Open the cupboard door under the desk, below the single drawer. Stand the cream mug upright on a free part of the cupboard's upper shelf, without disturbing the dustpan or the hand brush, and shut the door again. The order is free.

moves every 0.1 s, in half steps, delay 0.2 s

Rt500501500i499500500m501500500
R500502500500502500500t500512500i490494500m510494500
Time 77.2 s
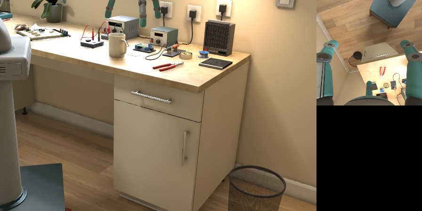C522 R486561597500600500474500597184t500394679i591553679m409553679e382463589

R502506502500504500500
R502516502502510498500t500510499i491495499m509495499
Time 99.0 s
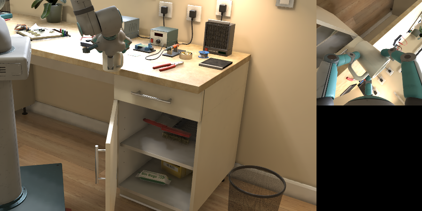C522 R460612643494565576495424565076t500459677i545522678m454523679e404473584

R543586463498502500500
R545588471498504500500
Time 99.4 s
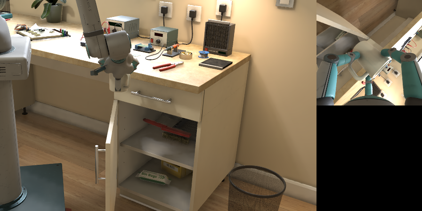C522 R469631634494565576495424565076t500459678i545522678m454523679e421486579

R548590486500506500500
R549590490500506500500
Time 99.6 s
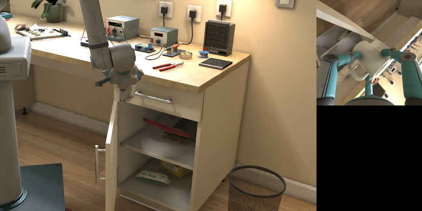C522 R474641631495565576496424565076t500459678i545522678m454523679e428495577

R550588494498508498500
R553588500498508498500
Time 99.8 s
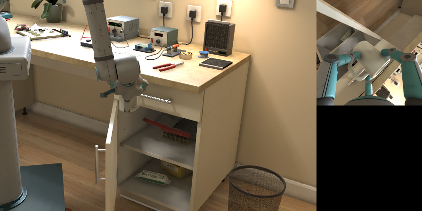C522 R479651630496565576498424565076t500459678i545522678m454523679e435504576

R554588505500508498500
R553586512500510498500
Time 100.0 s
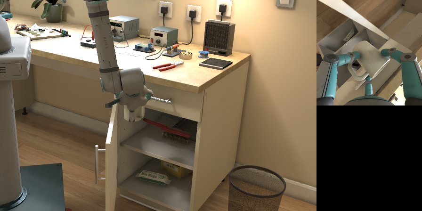C522 R484661630498565576499424565076t500459678i545522678m454523679e439514575

R553584518500512498500
R554584524500512498500
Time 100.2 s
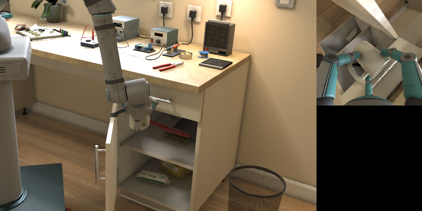C522 R490671630499565576501424565076t500459678i545522678m454523679e443524576

R553582532500512498500
R553576542500514498500
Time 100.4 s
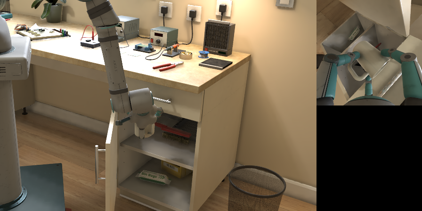C522 R496680632502565576503424565076t500459678i545522678m454523679e446534578

R551572551500516498500
R550568557500518498500
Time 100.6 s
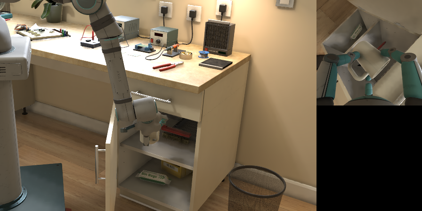C522 R502689636505565576505424565076t500459678i545522678m454523679e448545580

R550560563500518498500
R548550566500518498500
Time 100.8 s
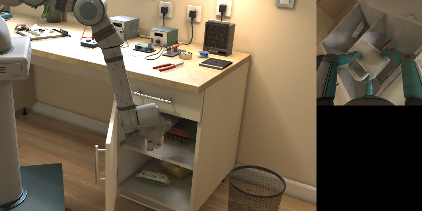C522 R507698642509565575509424564076t500459678i545523678m454523679e448554585

R543538561500516498500
R535528552500512498500
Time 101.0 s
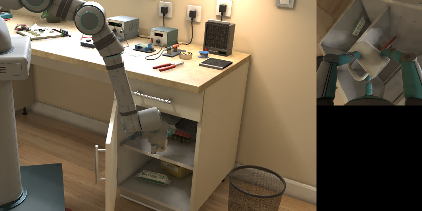C522 R512704649513565575513424564076t500459678i545523678m454523679e447563590

R532520547500510498500
R529514541502508498500
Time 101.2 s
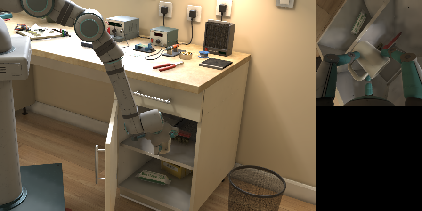C522 R516709655517566574516424564076t500459678i545523678m454523679e445571594

R524510540502506498500
R524508538500506498500
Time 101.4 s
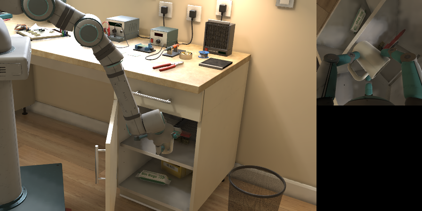C522 R519711660519566573518425563076t500459678i545523678m454524679e444576598

R521504533500506500500
R516502519
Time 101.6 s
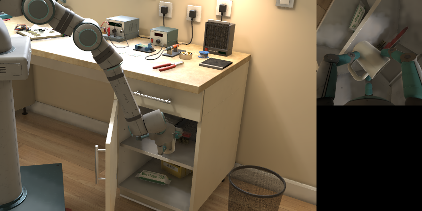C522 R522713664521565573518424563076t500459678i545523678m454524679e442580600

R509500513
hold
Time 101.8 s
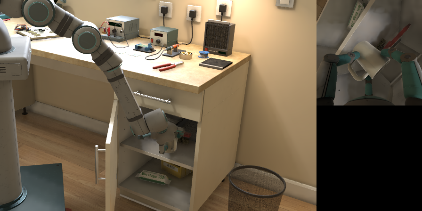C522 R524714667522566572520425563076t500459678i545523678m454524679e441583601

Ri476499493
hold
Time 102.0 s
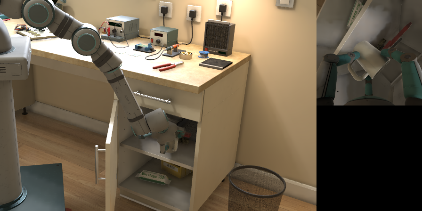C522 R525714668522566572520425563076t500459678i545523678m454524679e440585602

hold
R500500500
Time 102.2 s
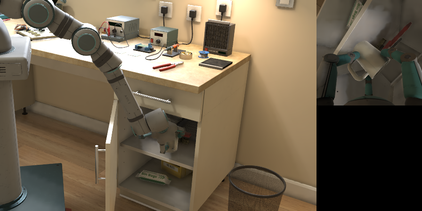C522 R525714668522566572520425563076t500459678i545522678m454524679e440585602

R502504500
R500508498
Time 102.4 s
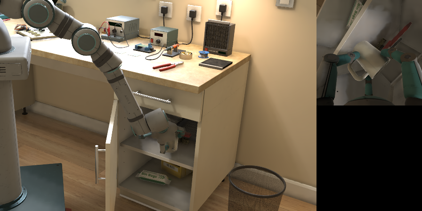C522 R525714668522566572520425563076t500459678i545522678m454524679e440585602

R500508498
R500508500
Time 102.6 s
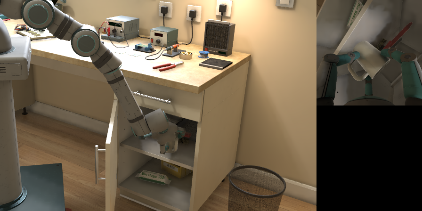C522 R525715668522566572520425563076t500459678i545522678m454524679e440586602

R502506500
R500510498
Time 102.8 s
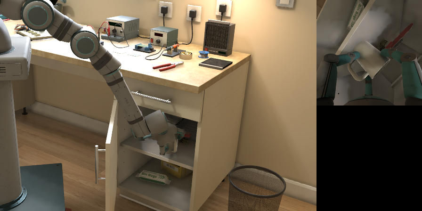C522 R525716668522566572520425563076t500459678i545522678m454524679e439588602

R502508500
R500510500t500507497i481492495m519492495
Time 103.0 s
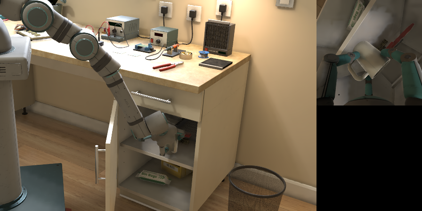C522 R525717668522566572520425562076t500459678i545523678m454524679e438589601

R500498500
hold
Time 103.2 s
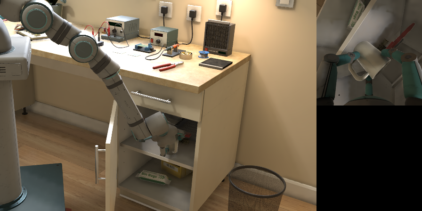C522 R525718668522565572520424562077t500459677i545524678m454525678e438591601

R496502501i480493494
Ri480495494m520494494
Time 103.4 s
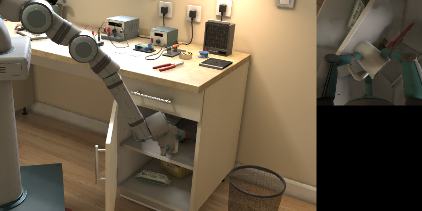C522 R525717668522565572520424562073t500463676i546521678m454522678e438591601

hold
Rm520495494
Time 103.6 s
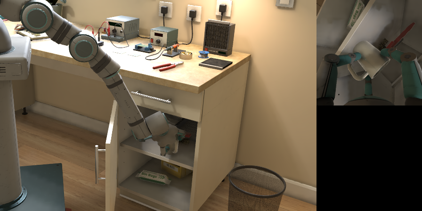C522 R525717668522565572520424562073t500463676i545521678m454522678e438591601

Rt500502499i485496496m515496496
Rt500501500i495499499m505498499
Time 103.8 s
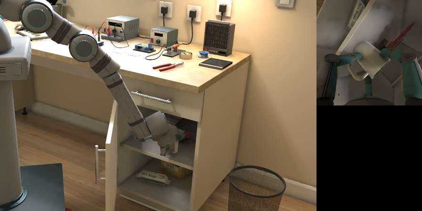C522 R525717668522565572520424562073t500463675i545522678m454522678e438590601

R498504498t500499500i501500500m499500500
Rt500496500i502501500m497501500
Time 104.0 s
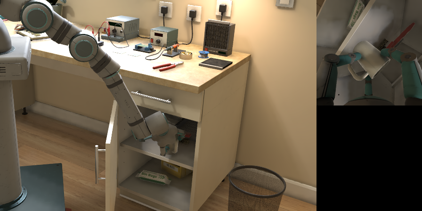C522 R525717668522565572520424562073t500463675i546522678m454523678e438590601

Rt500494500i504502500m496502500
Rt500480502i511509500m489509500
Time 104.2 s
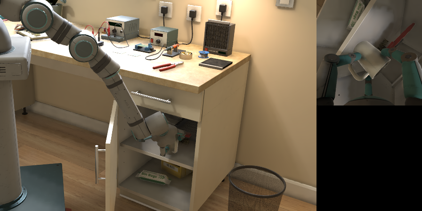C522 R525718668522565572520424562075t500463675i547522678m453523679e438591601

Rt500481503i507507500m491509500
Rt500485502i503505500m497505500
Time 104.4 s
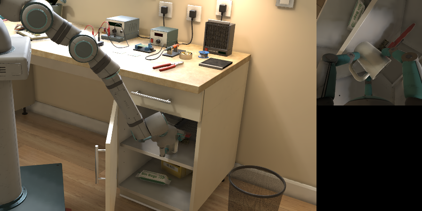C522 R525718668522565572520424562082t500458676i549524678m450524678e438591601

Rm502501500
R500494498
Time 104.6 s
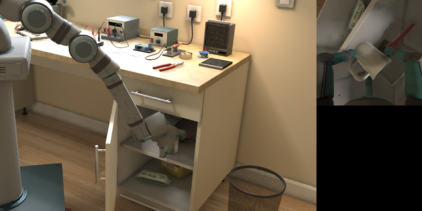C522 R525718668522565572520424562103t500442678i555530678m443531679e438591601

R498486492502500498500
R498476482504500497500t500499500i500501500
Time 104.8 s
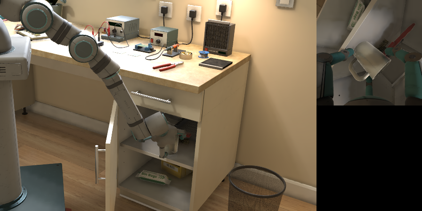C522 R525718668522565572520424562105t500439678i554530678m445531679e438591601

R496470470506500499500
R494462460506502499500
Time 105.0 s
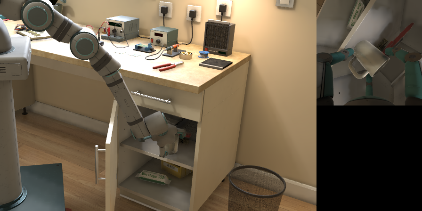C522 R525716666523565573519424562104t500439678i554531678m446531679e439588601

R491458453504502499500
R487458444500504500500
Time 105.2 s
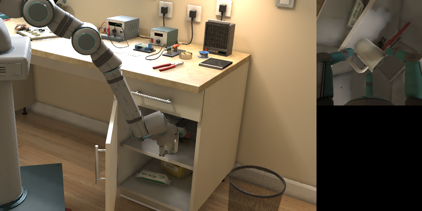C522 R524712663524563574519422560105t500438678i554531678m446531679e441584600

R480460433498508500500
R475460427495512503500
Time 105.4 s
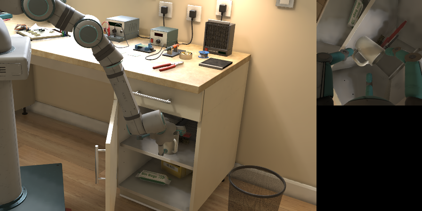C522 R523707657525562575519421559105t500438678i554531678m446531679e443576598

R469458429489516506500
R466456431487518507500
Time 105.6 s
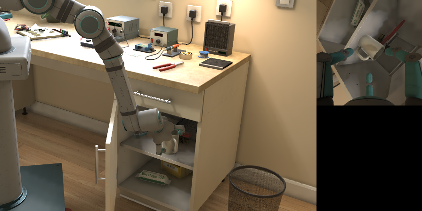C522 R521703649528563573522422559105t500438678i554531678m446531679e445568596

R460450441485520507500
R458444451485520509500e496392511
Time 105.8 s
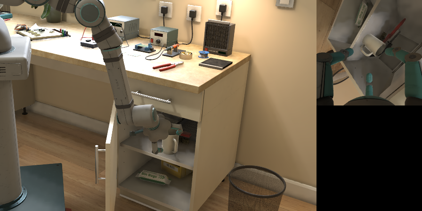C522 R518698642532566568527425560105t500438678i554531678m446531679e446558594

R456434464484520509500e492386522
R450426473484522511500e482382530
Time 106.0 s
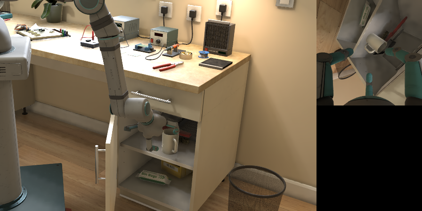C522 R513693635535570562534429562105t500438678i554531678m446531679e446547593

R445420482486524511500
R441418489486526511500
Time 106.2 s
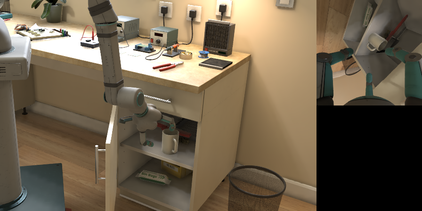C522 R508685631537575555541434563105t500438678i554531678m446531679e445535596

R436418497486526513500
R431422502488528513500
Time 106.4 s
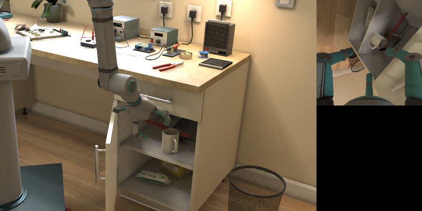C522 R502677629540578548549438561105t500438678i554531678m446531679e441522599

R426430507490530512500
R418442508491532514500
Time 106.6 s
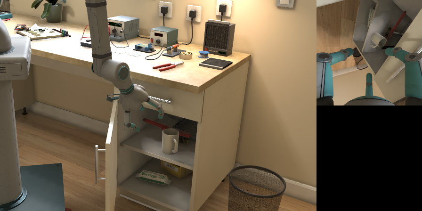C522 R495668628541582540558443558105t500438678i554531678m446531679e435510604

R414456509493534514500
R412472510494534511500
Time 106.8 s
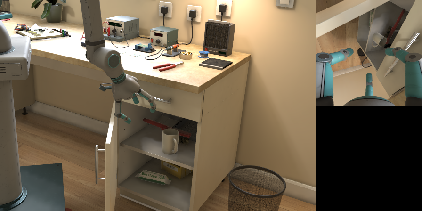C522 R487661628542585532567447553105t500438678i554531678m446531679e427500608

R410488510494532509500
R405504507495532507500
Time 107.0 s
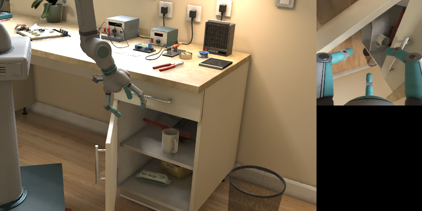C522 R477657628542587525575452545105t500438678i554531678m446531679e419493613

R403522503499534504500
R406540499502530498500
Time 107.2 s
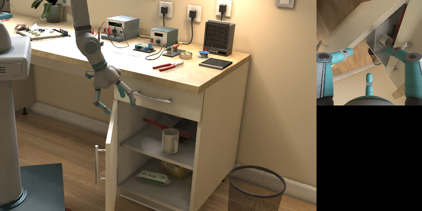C522 R468656629542589518581454536105t500438678i554531678m446531679e413490617

R413554491503524493500
R423568485504518489500
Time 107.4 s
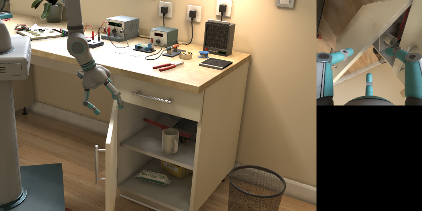C522 R457659629544589513585454526105t500438678i554531678m446531679e410490623

R437580480503512485500
R453588477504508481500
